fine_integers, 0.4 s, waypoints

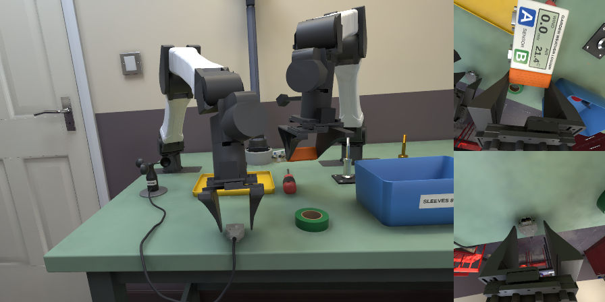R 489 -58 18, 32 4 -95, -5 100 3, 53. L 344 90 109, -3 -7 -100, -26 96 -6, 66. Camera 945 -21 264, -97 -9 -22, -8 99 -7
48868,-5801,1844,-586,28161,496,5254,34359,8996,10868,4018,-30755,998,6565

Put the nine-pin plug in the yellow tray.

48689,-5949,1845,-515,28237,404,2237,34377,8940,10793,4206,-30714,979,6072
